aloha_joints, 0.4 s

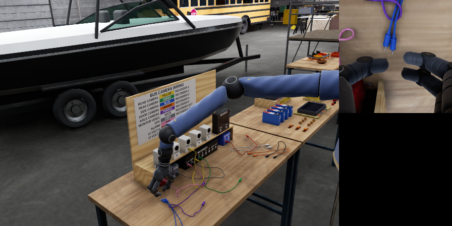R joints 86 16 -116 62 -58 1 82, 985 -124 58, 16 -1 -99, 53 85 7, 22, tips 0 -23 159, 15 22 160, -15 21 160. Torso joints 902. Base. Camera 553 1134 1012, 26 -90 -35, -97 -26 -5
[1.507, 0.281, -2.030, 1.080, -1.018, 0.025, 1.424, 0.14, 0.000, -0.023, 0.159, 0.015, 0.022, 0.160, -0.015, 0.021, 0.160, 0.902, 0.000, 0.000, 0.000]

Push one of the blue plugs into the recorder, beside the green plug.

[1.445, 0.241, -2.045, 0.954, -0.982, 0.046, 1.388, 0.15, 0.000, -0.023, 0.159, 0.015, 0.022, 0.160, -0.015, 0.022, 0.160, 0.908, 0.000, 0.000, 0.000]
